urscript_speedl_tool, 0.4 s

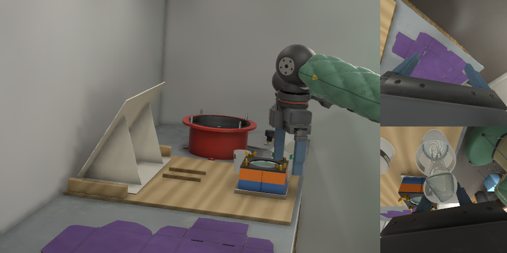R 343 446 1945, 8 90 -42, 98 0 18, 51. L 232 341 1317, 0 100 0, 19 0 -98, 110. Base. Camera 576, 1 21 98, 100 -7 0

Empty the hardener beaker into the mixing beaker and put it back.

speedl(in_tool([-0.001, 0.000, -0.026, 0.00, -0.60, 0.00]), a=5) # right
rq_move(145) # right
speedl(in_tool([0.000, 0.000, 0.000, 0.00, 0.00, 0.00]), a=5) # left
rq_move(0) # left
set_base([0.000, 0.000, 0.000])
